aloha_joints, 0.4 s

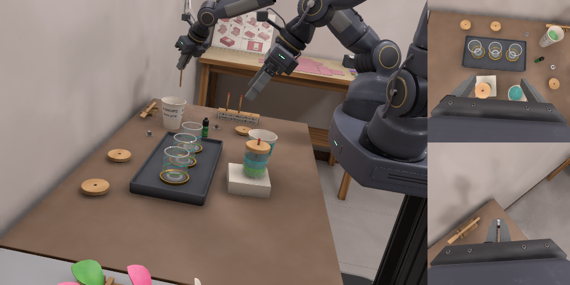R joints -18 58 -36 62 -10 41 41, 703 -270 154, 39 -28 -88, -57 -82 1, 5. L joints -70 11 -65 126 -28 25 25, 431 201 230, 48 0 -88, -1 -100 0, 100. Torso joints 556. Base. Camera 420 1112 462, 9 -92 -39, -98 -14 12
[-1.220, 0.193, -1.131, 2.197, -0.488, 0.432, 0.445, 0.91, -0.322, 1.018, -0.620, 1.085, -0.176, 0.713, 0.714, 0.04, 0.556, 0.000, 0.000, 0.000]

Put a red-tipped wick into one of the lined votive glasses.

[-1.221, 0.193, -1.131, 2.197, -0.488, 0.432, 0.445, 0.91, -0.249, 1.096, -0.569, 1.053, -0.170, 0.618, 0.651, 0.00, 0.556, 0.000, 0.000, 0.000]
